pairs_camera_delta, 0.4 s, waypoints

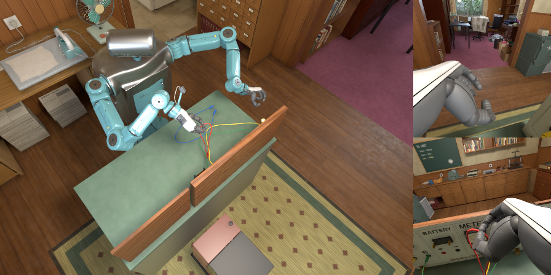R -9 -49 1116, 70 14 70, 30 83 -48, 0, tips 18 38 106, 20 50 108, 6 45 65. L 316 -192 1455, 48 79 39, -68 61 -39, 14, tips 17 -26 107, 17 -68 108, 6 -43 75. Base. Camera 1294, 4 -51 -86

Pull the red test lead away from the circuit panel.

R: position x=+3 y=-23 z=-36 rotation rx=+0.3 ry=-0.9 rz=-3.2 grip=+1 thumb thumb_x=-1 thumb_y=+3 thumb_z=-1 index index_x=+1 index_y=-5 index_z=-3 middle middle_x=+0 middle_y=+0 middle_z=+0 | L: position x=+0 y=+0 z=+0 grip=+1 thumb thumb_x=+0 thumb_y=+0 thumb_z=+0 index index_x=+0 index_y=+0 index_z=+0 middle middle_x=+0 middle_y=+0 middle_z=-1 | base forward=+0 left=+0 turn_left=+0.0
